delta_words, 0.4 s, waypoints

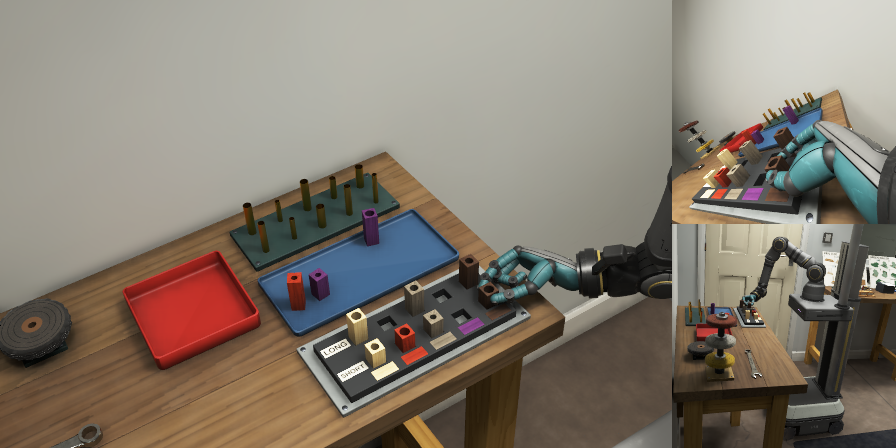R 138 812 756, -85 21 -47, -49 0 87, 7, tips 14 26 104, 13 53 105, 5 38 52. Base. Camera 1673, -6 67 74, 100 8 0

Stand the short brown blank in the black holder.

R down 1 open 3t500497500i500502500m500500500 B500500500
